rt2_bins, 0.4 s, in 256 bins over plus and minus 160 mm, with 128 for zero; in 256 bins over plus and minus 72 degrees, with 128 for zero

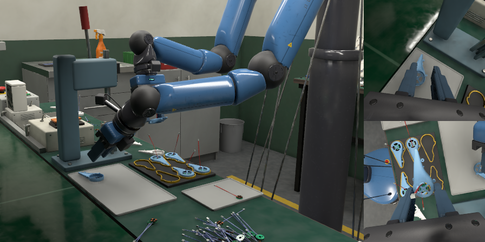R 482 8 145, -7 35 -94, 95 30 4, 39. L 649 93 76, 47 -53 -71, -74 -67 1, 30. Base. Camera 740 1178 426, -28 -93 -24, -96 28 1

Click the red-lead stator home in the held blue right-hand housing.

0 156 126 88 97 122 131 176 132 127 126 129 128 128 175 128 128 128
